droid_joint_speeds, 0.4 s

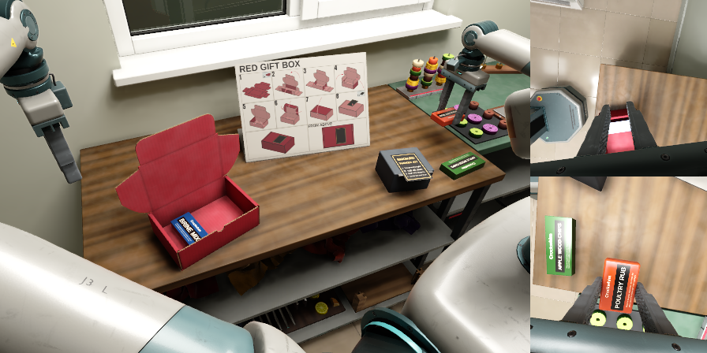R joints 88 73 -85 69 88 -93 -85, 566 -693 101, 0 0 -100, 99 -15 0, 58. L joints 129 43 -123 78 -62 92 -57, 653 383 312, 0 0 -100, 100 9 0, 30. Torso joints 612. Base. Camera 30 357 751, 63 -40 -67, -54 -84 0

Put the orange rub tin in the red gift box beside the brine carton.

[0.00, 0.00, 0.01, 0.00, 0.00, 0.00, 0.00, 0.57, 0.00, 0.00, 0.00, 0.00, 0.00, 0.00, 0.00, 0.77, 0.000, 0.000, 0.000, 0.000]
